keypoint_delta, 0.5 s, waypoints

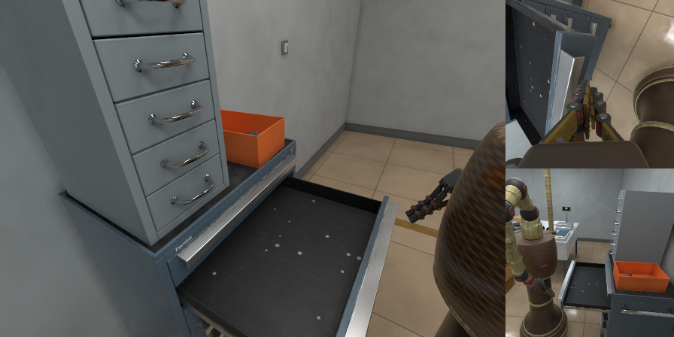R 472 532 595, -64 76 11, 75 65 -12, 0. Camera 606, -3 49 87, 100 6 0

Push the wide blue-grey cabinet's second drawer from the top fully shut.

R455501530501500500501500500
